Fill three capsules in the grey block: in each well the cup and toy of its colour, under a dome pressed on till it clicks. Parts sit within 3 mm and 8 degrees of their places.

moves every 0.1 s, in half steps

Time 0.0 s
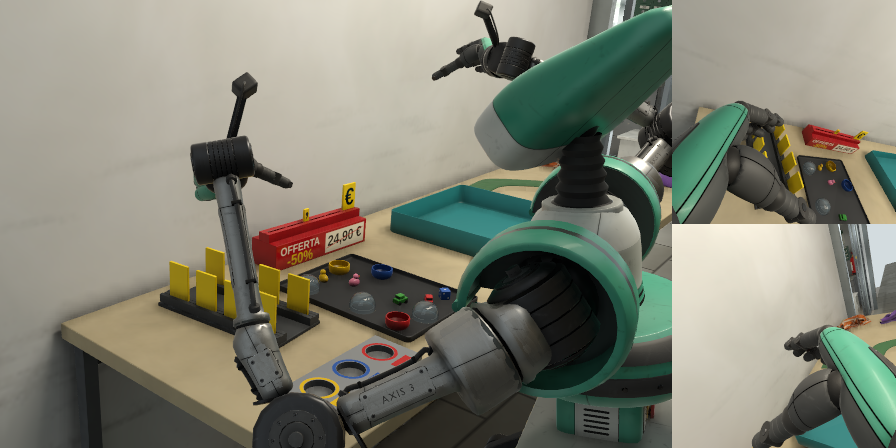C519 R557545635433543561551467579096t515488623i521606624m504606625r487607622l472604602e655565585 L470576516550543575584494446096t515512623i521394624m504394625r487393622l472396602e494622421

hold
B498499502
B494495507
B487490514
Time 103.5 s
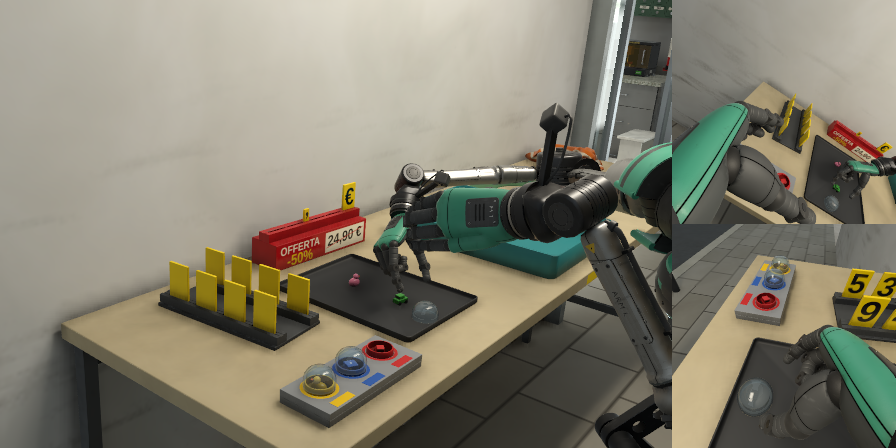C519 R542644584537585463429500429043t515507624i515587626m506544574r490540566l478539560e621599635 L541576483506543590600494496096t515512623i521394624m504394625r487393622l472396602e610622413

hold
hold
hold
hold
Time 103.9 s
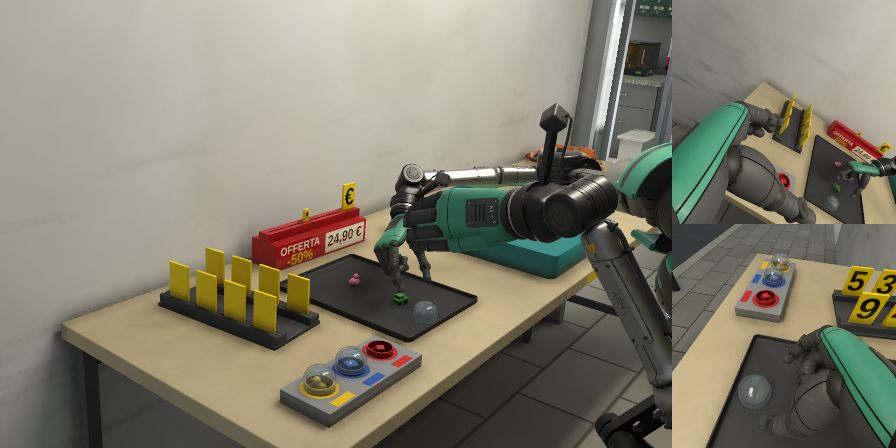C519 R542644585538585463429501429043t515507624i515587626m506544574r490540566l478539560e622599635 L541576483506543590600494496096t515512623i521394624m504394625r487393622l472396602e610622413

R502500499
R502502499
hold
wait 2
R507504491
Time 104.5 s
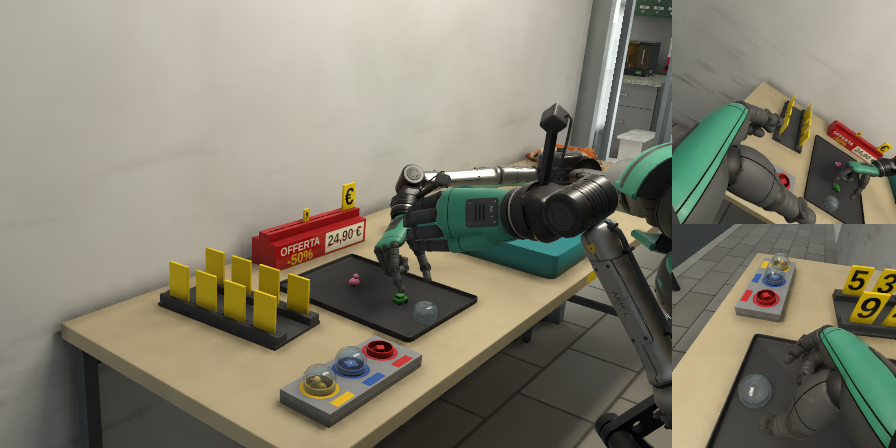C519 R542645585538585463429501429043t515507624i515587626m506544574r490540566l478539560e622599636 L541576483506543590600494496096t515512623i521394624m504394625r487393622l472396602e610622413

R516512481
R522522474
R524528473
R518532480
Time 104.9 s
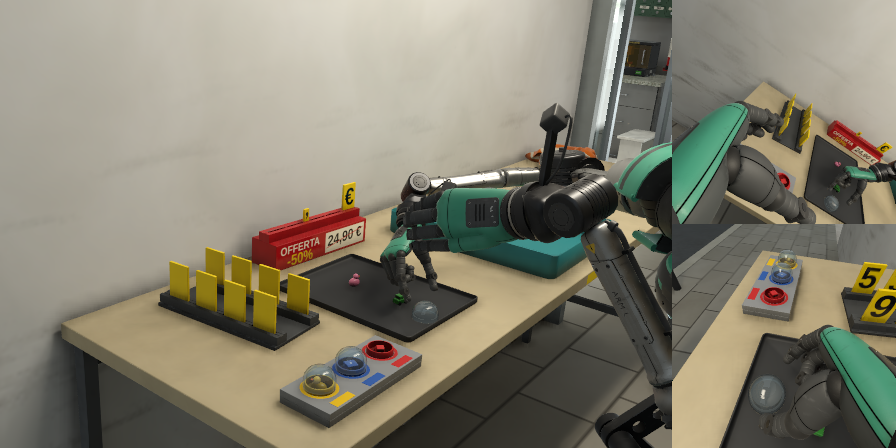C519 R546648580538585463429501429043t515507624i515587626m506544574r490540566l478539560e624599636 L541576483506543590600494496096t515512623i521394624m504394625r487393622l472396602e610622413

R512532487
R506530493
R503526497
R500518500
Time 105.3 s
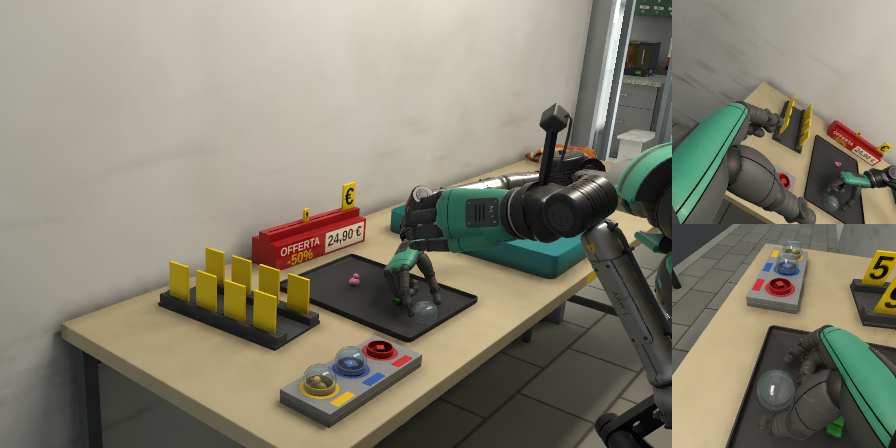C519 R548654578538585463429501429043t515507624i515587626m506544574r490540566l478539560e624600636 L541576483506543590600494496096t515512623i521394624m504394625r487393622l472396602e610622413

R500512500
hold
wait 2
Rt500502500
Rt500504500i500497500
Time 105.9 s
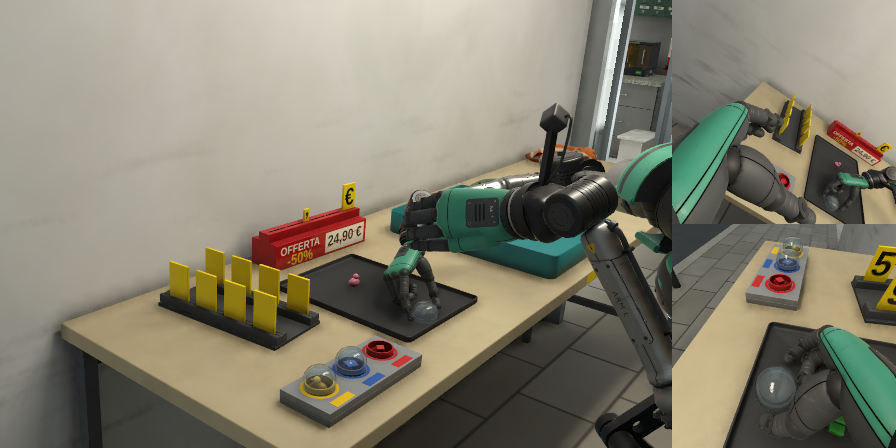C519 R547656578538585463429501429043t515507624i515587626m506544574r490540566l478539560e624600636 L541576483506543590600494496096t515512623i521394624m504394625r487393622l472396602e610622413

hold
Rt500504500
Rt500504500i500497500
Ri500496500
Rt500503500
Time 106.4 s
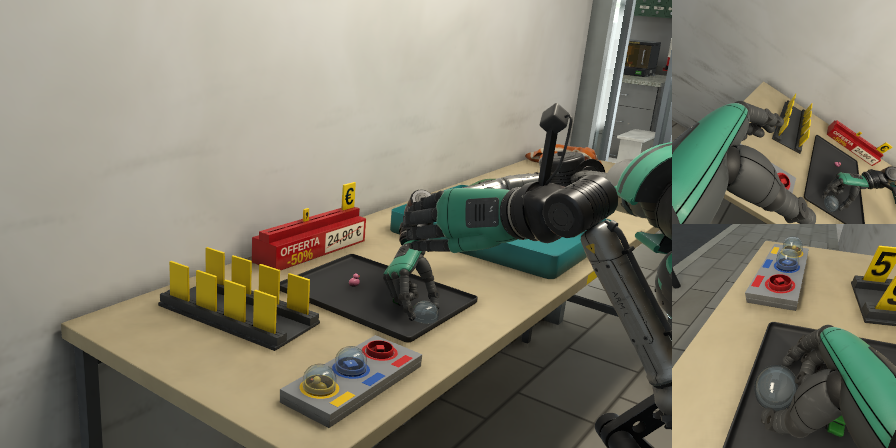C519 R547656578538585463429501429035t515513624i515582626m506544574r490540566l478539560e624600636 L541576483506543590600494496096t515512623i521394624m504394625r487393622l472396602e610622413

Rt500503500i500496500
Rt500503500i500495500
Rt500504500i500495500
Rt500501500i500498500
Rt501505499i501495499m500500499r500500499l501500499
R502498499t501507499i501493499m500500497r500500497l501500497
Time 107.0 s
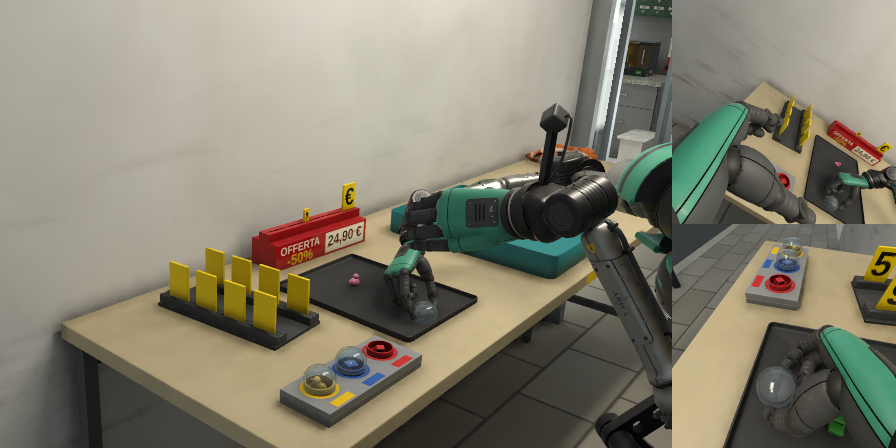C519 R547656578538585463429501429030t515515624i515578626m506544574r490540566l479539559e624600636 L541576483506543590600494496096t515512623i521394624m504394625r487393622l472396602e610622413

R502486499t501509499i501492499
R499470498500502500500t500508499m500500497r500500497
R494448491500508500500m500500497r500500497l501500497
R490436480500514500500m500500497e504476505
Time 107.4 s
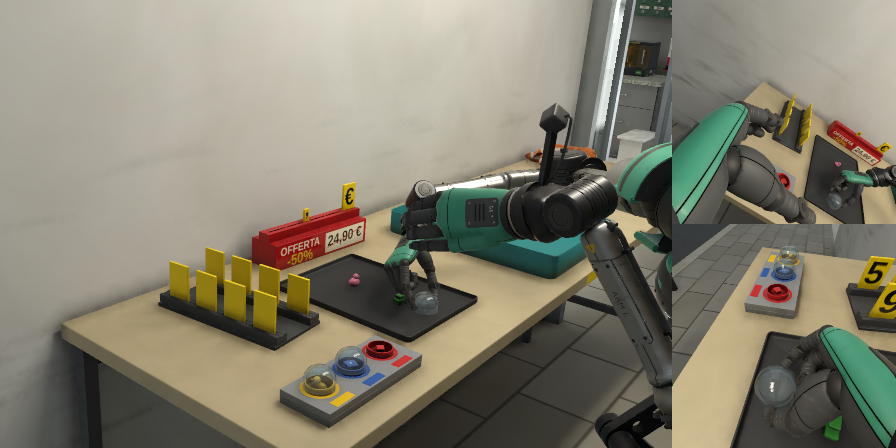C519 R547649577536585462427501432029t515516624i515577625m506544570r490540562l479539556e625599637 L541576483506543590600494496096t515512623i521394624m504394625r487393622l472396602e610622413

R478434455500520500500m500500497r500500497
R467444434500524500500m500500497r500501497l500501498
R459462415500526500500
R453476409500528500500m500500497
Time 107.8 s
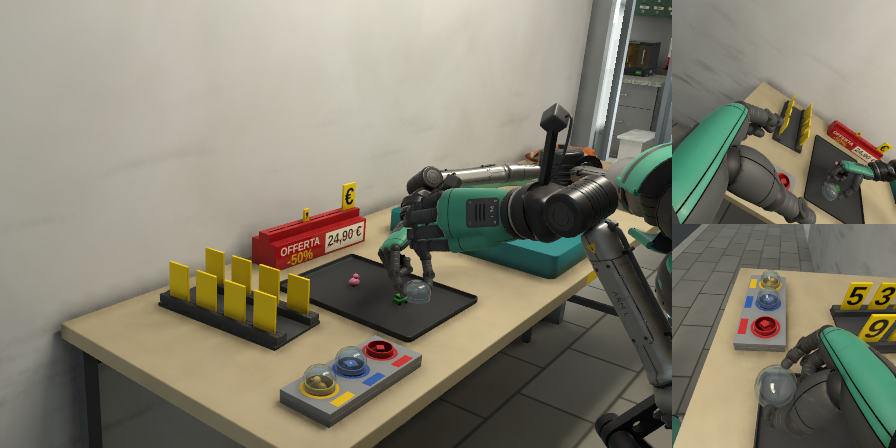C519 R540639564530585457417501444029t515516624i515577626m506544566r490541559l479540553e622597636 L541576483506543590600494496096t515512623i521394624m504394625r487393622l472396602e610622413

R453488405498530501500
R453496405498530501500m500501498r500501499l500501499
R454502407501530502500
R455506410501526502500
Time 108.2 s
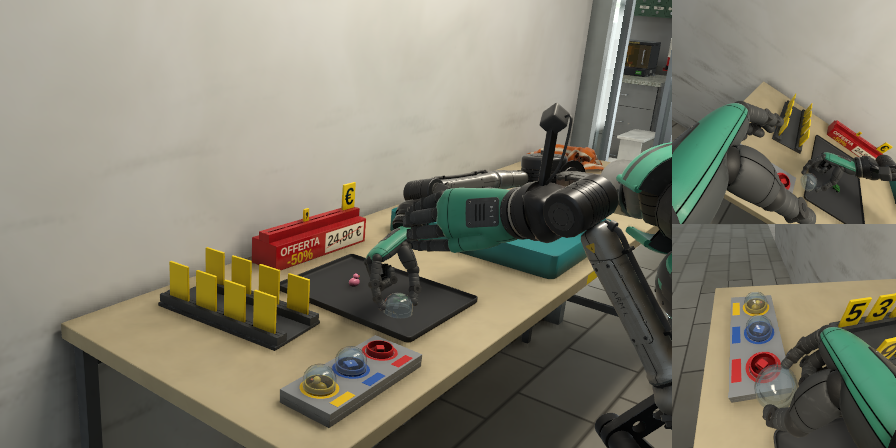C519 R530639545520585452407501462030t515516624i515577626m506545564r490542558l479541552e612599630 L541576483506543590600494496096t515512623i521394624m504394625r487393622l472396602e610622413

R460514421500522500500
R468524435500518500500
R479530459e473506476
R489528478
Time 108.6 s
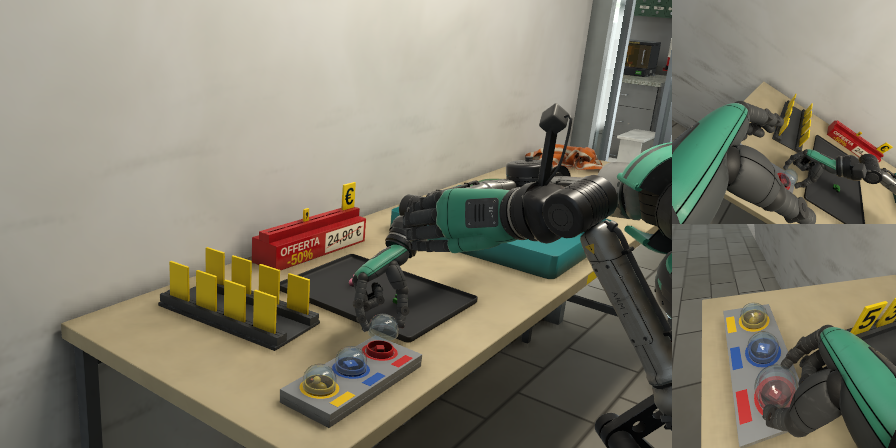C519 R524643533516585450404501471030t515516624i515577626m506545564r490542558l479541552e603602623 L541576483506543590600494496096t515512623i521394624m504394625r487393622l472396602e610622413

R495518493501502502500
hold
hold
hold
R501506502
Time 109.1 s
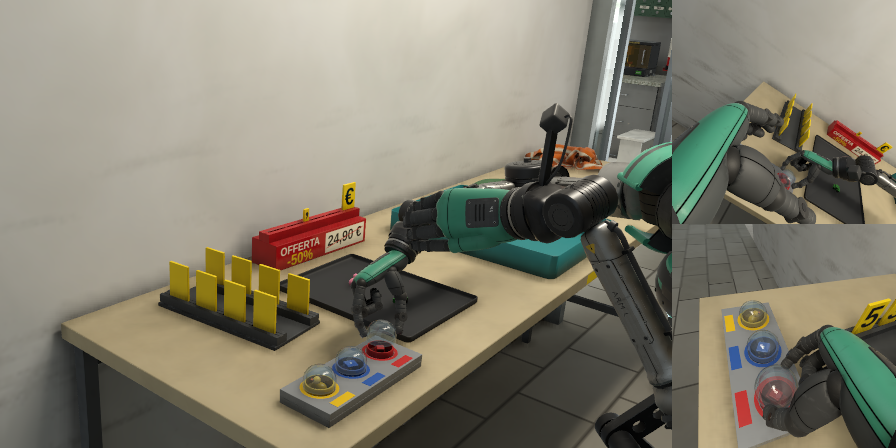C519 R524645533515585450404500472030t515516624i515577626m506545564r490542558l479541552e602602622 L541576483506543590600494496096t515512623i521394624m504394625r487393622l472396602e610622413

R501512504
R501518504
R501516502
R500514500
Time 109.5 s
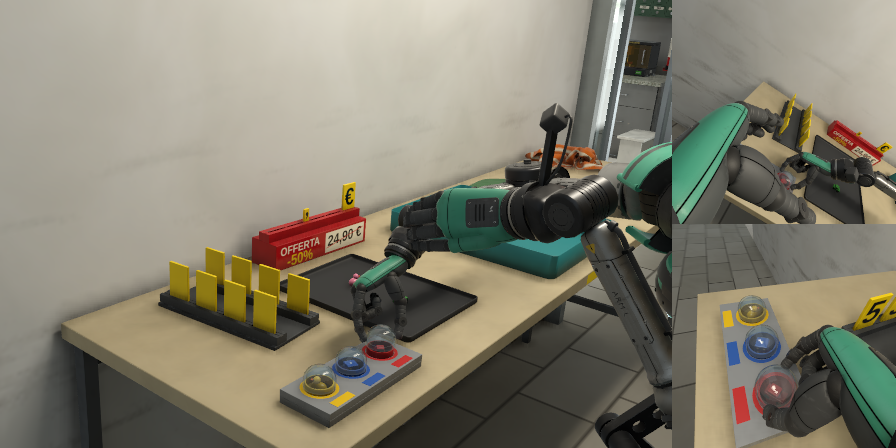C519 R524648533515585450404500472030t515516624i515577626m506545564r490542558l479541552e602603622 L541576483506543590600494496096t515512623i521394624m504394625r487393622l472396602e610622413

R500512500
R500510500
R500506500
hold
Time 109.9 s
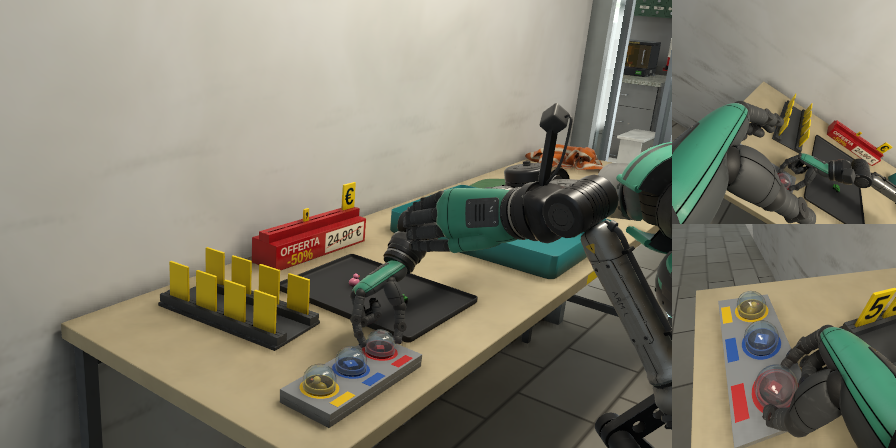C519 R524650533515585450404500472031t515515624i515578626m506545564r490542558l479541552e602604622 L541576483506543590600494496096t515512623i521394624m504394625r487393622l472396602e610622413

hold
Rt500504500i500496500
Rt500499500i500499500
Ri500501500
Rt500498500i500502500
Rt500498500i500502500
Rt500497500i500503500
Rt500493500i500507500m500499504r500500502l500499502
Rm500500506l500499504
Rm500500506r500499506l500499503
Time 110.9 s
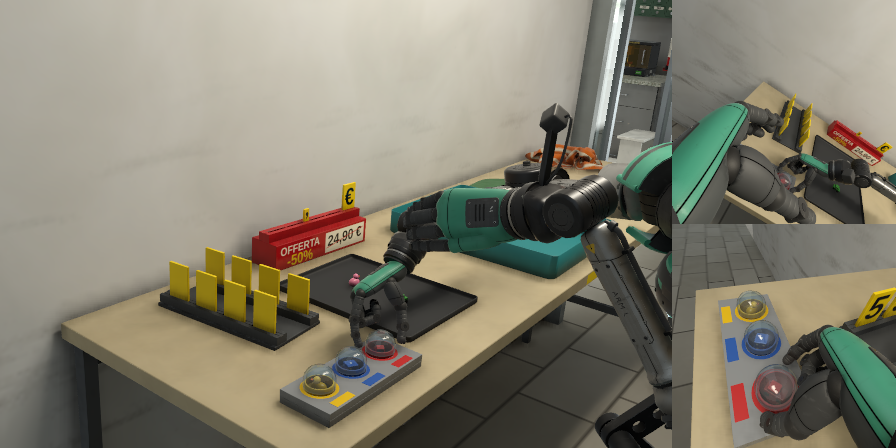C519 R524650533515585450404500472042t515508624i515586626m506544568r490542560l478540555e602604622 L541576483506543590600494496096t515512623i521394624m504394625r487393622l472396602e610622413

Rm500500506
Rr500499505l500500502
Rm500499503
hold
Rm500500501l500500502
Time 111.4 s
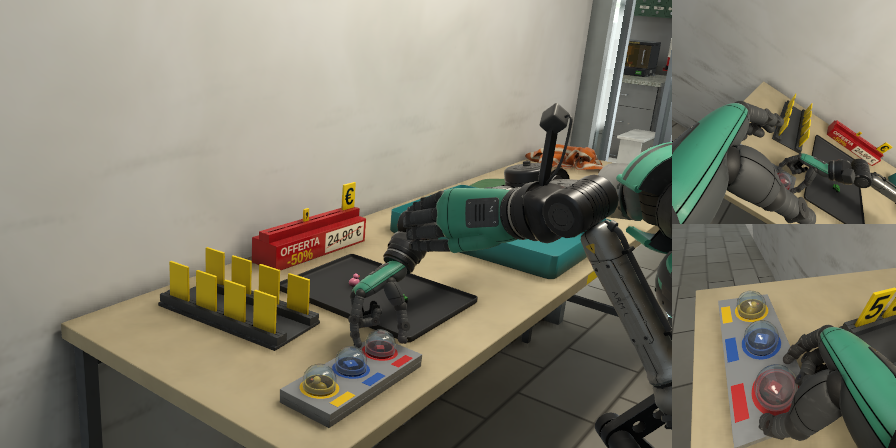C519 R524650533515585450404500472043t515506624i515586626m506543574r490540565l478540557e602604622 L541576483506543590600494496096t515512623i521394624m504394625r487393622l472396602e610622413

R500492500
R502484499r500500501
R504474499507500501500l501499501
R508466499519500505500
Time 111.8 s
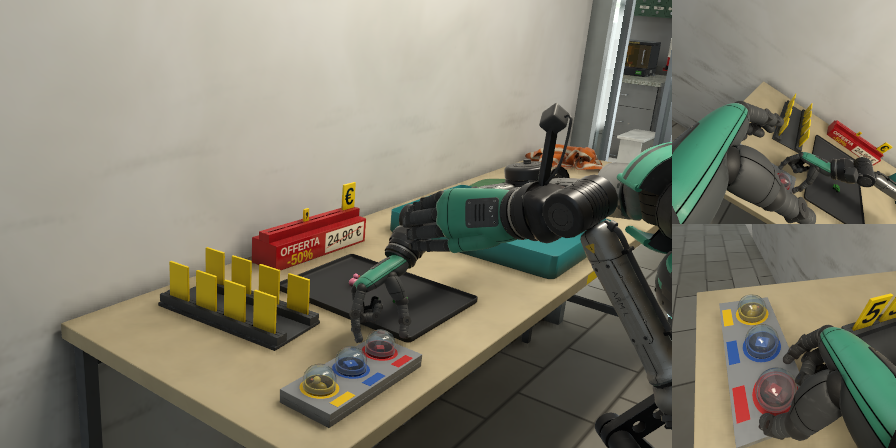C519 R524646533514587453404501472043t515506624i515586626m506544574r490540566l479539559e602603622 L541576483506543590600494496096t515512623i521394624m504394625r487393622l472396602e610622413

R516464498529500508500
R525470498532500509500
R532482500532500509500
R534490504532500509500
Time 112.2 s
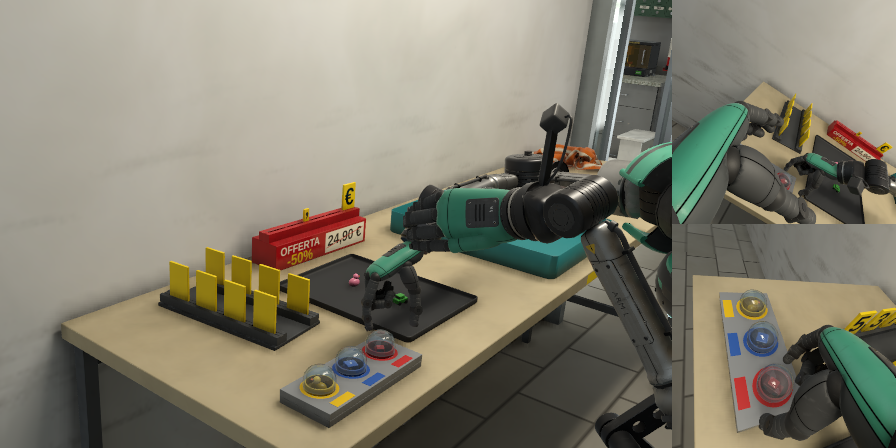C519 R529642534508596473404500472043t515506624i515586626m506544574r490540566l479539559e601598622 L541576483506543590600494496096t515512623i521394624m504394625r487393622l472396602e610622413

R532496504527500508500
R527496502519500505500
R518498501512500504500
Re497490499
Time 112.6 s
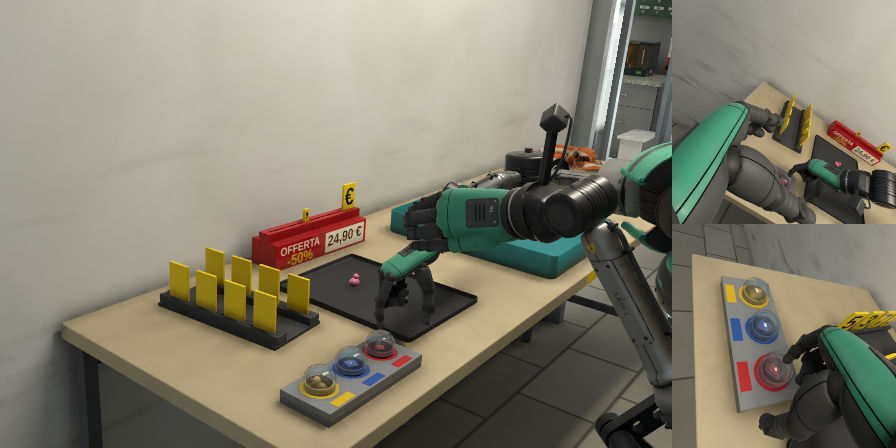C519 R533642535504599485404500473043t515506624i515586626m506544574r490540566l479539559e601597622 L541576483506543590600494495096t515512623i521394624m504394625r487393622l472396602e610622413

hold
hold
hold
R500500500
R502504499
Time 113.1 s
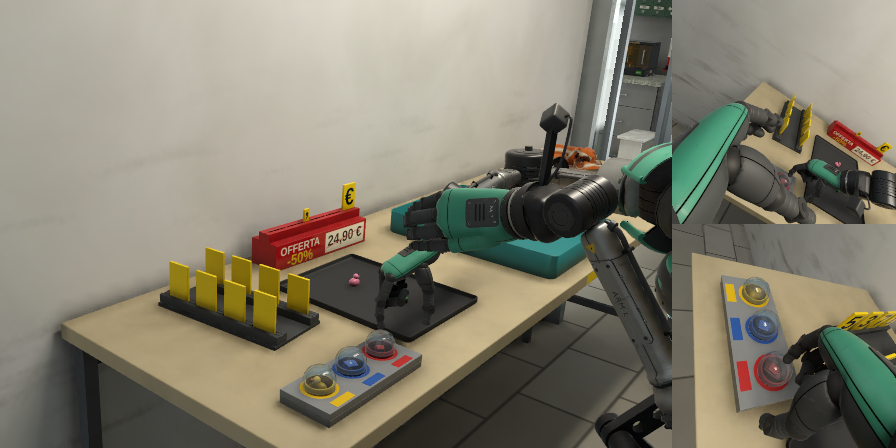C519 R533642535504599485404500472043t515506624i515587626m506544574r490540566l479539559e601596622 L541576483506543590600494496096t515512623i521394624m504394625r487393622l472396602e610622413

R502510499
R500512500
R500512500
R500512500
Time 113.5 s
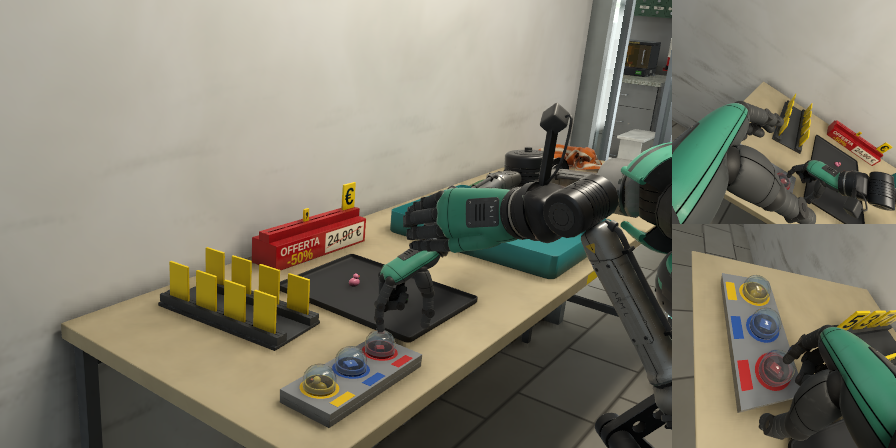C519 R533643535504599485404499472043t515506624i515586626m506544574r490540566l479539559e601596622 L541576483506543590600494496096t515512623i521394624m504394625r487393622l472396602e610622413

R502516499501500497500
R500520500
R500524500
R501528502i500501500
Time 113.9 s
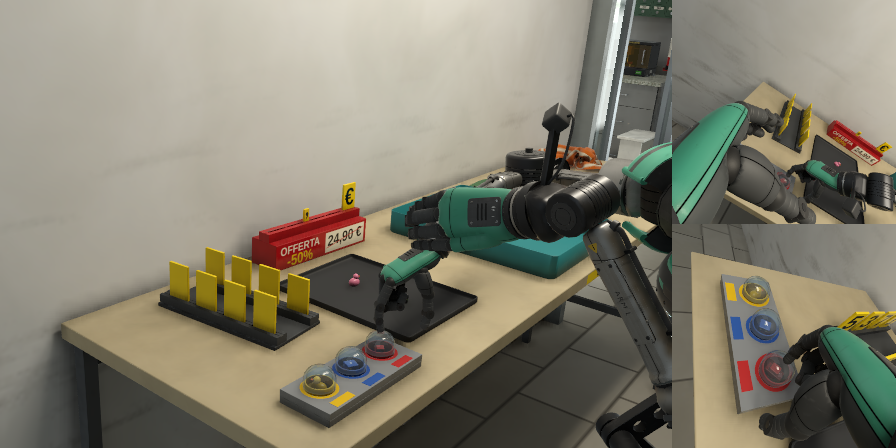C519 R533644535502599484404498472043t515506624i515586625m506544574r490540566l479539559e601597622 L542576483506543590600495496096t515512623i521394624m504394625r487393622l472396602e610622413

R503532501
R503536501
R503540501
R501544502
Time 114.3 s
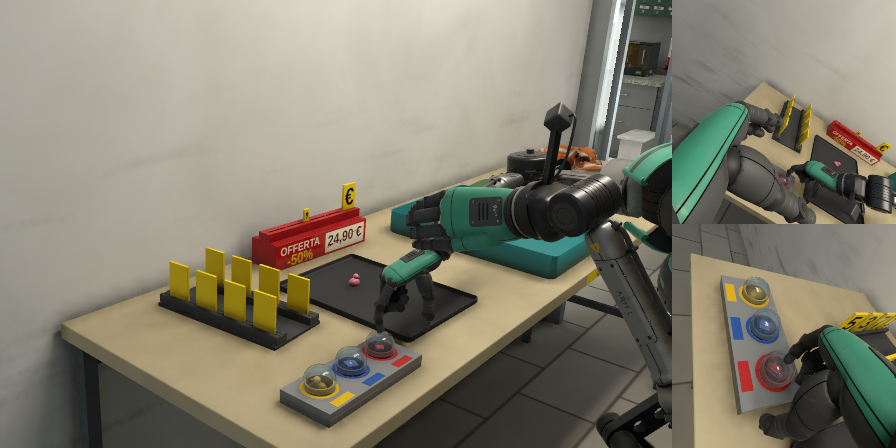C519 R533644535500599484404495472043t515506624i514586625m506544574r490540566l479539559e601597623 L542576483506543590600495496096t515512623i521394624m504394625r487393622l472396602e610622413

R501548502i501501501
R501552502
R494504500499500498500i501502501
L489504500
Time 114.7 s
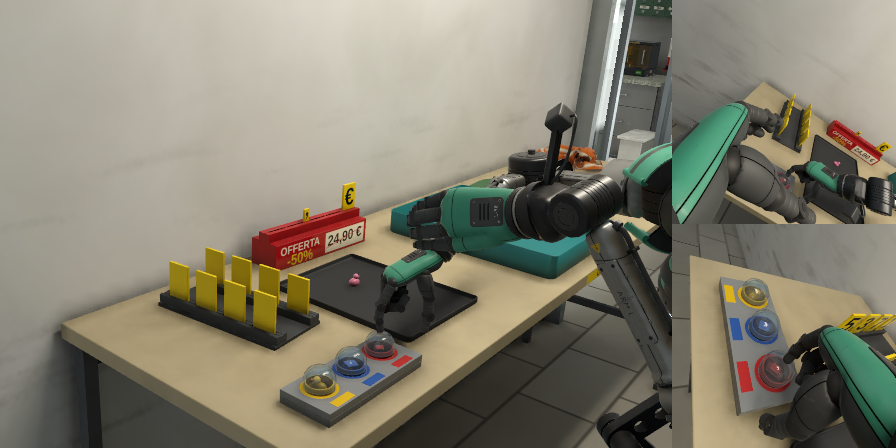C519 R533644535497598483404492473044t515506624i515587625m506544574r490540566l479539559e602598623 L542576483506543590600495496096t515512623i521394624m504394625r487393622l472396602e610622413

hold
hold
Ri500499500
hold
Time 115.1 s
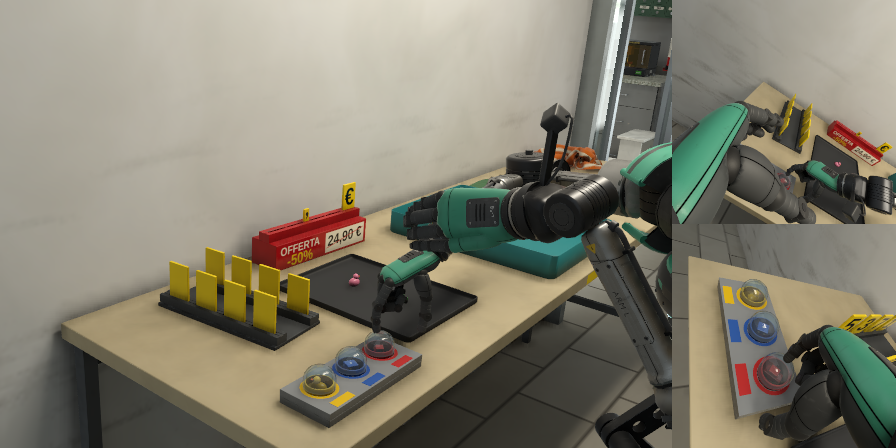C519 R532644535498599483404494472044t515506624i515588625m506544574r490540566l479539559e602598623 L541576483506543590600495496096t515512623i521394624m504394625r487393622l472396602e610622413

hold
R500492500
R502474499501500497500
R508448503
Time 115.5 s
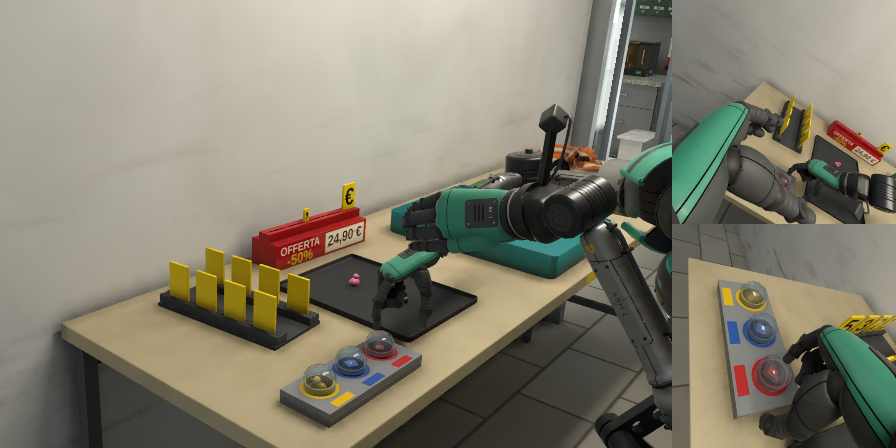C519 R532641535499599483404495473044t515506624i515587625m506544574r490540566l479539559e602597623 L541577483506543590600494496096t515512623i521394624m504394625r487393622l472396602e610622413

R520426507
R541420520
R562424531
R571438538e556468542
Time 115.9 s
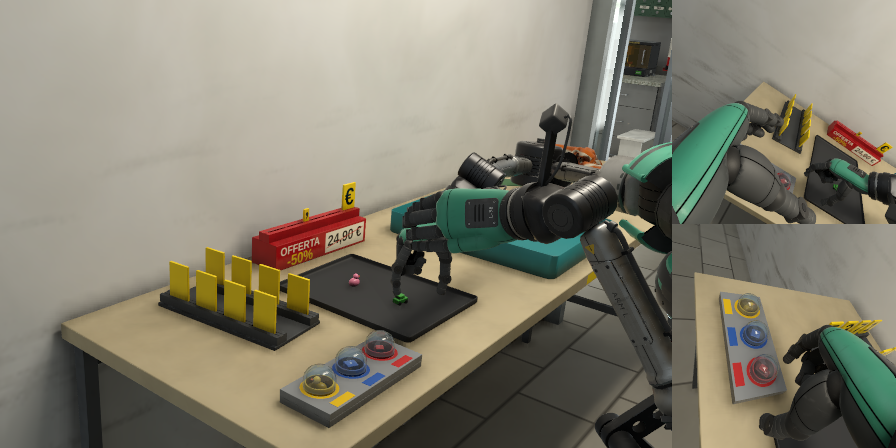C519 R541626539499599483404495473044t515506624i515587625m506544574r490540566l479539559e606593627 L541577483506543590600494495096t515512623i521394624m504394625r487393622l472396602e610622413

R569452537
R557468529
R543478521
R524488512
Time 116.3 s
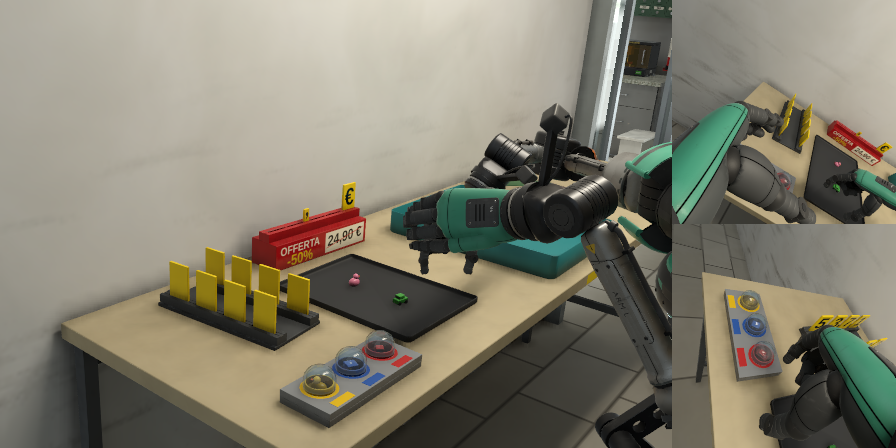C519 R552620545499599483404495473044t515506624i515587625m506544574r490540566l479539559e616589633 L541576483506543590600494495096t515512623i521394624m504394625r487393622l472396602e610622413

hold
R503500501
hold
hold
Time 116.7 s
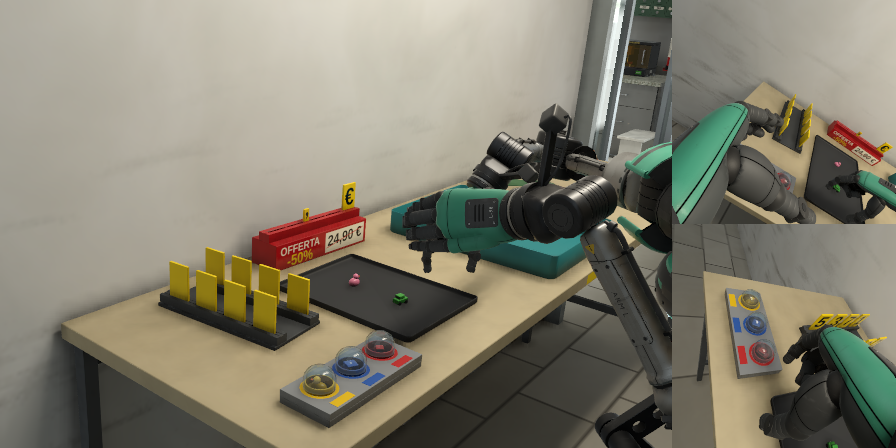C519 R552620545500599484404495472044t515506624i515587625m506544574r490540566l479539559e617588634 L541577483506543590600494496096t515512623i521394624m504394625r487393622l472396602e610622413

hold
hold
hold
hold
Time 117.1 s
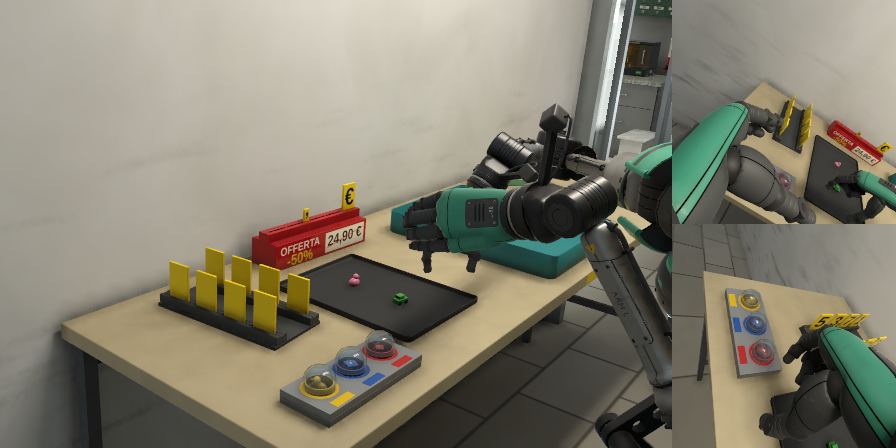C519 R552620545500599484404495472044t515506624i515587625m506544574r490540566l479539559e617588634 L541577483506543590600494496096t515512623i521394624m504394625r487393622l472396602e610622413

done
